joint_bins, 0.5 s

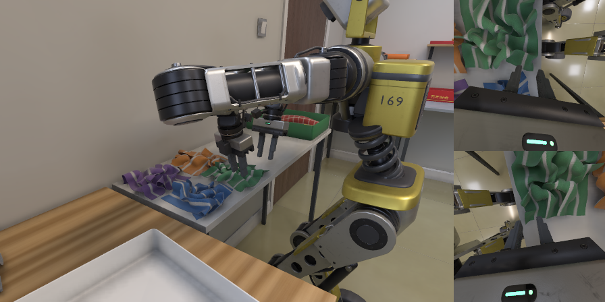R joints 85 20 -104 123 -106 65 13, 276 27 68, -1 26 -97, 100 7 0, 30. L joints 85 68 -105 137 -98 65 -34, 276 182 68, -5 -25 -97, -98 21 0, 31. Torso joints 340. Base. Camera -150 805 413, 57 -75 -35, -79 -61 1

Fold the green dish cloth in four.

114 122 116 117 109 119 129 69 110 119 119 118 106 112 130 73 128 128 128 128
